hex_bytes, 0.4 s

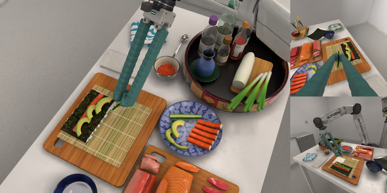R -72 802 518, -39 75 -54, -66 18 73, 9. Camera 904, 0 84 54, 100 0 0

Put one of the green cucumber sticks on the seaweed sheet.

AA2A5D9C4A95842724F68
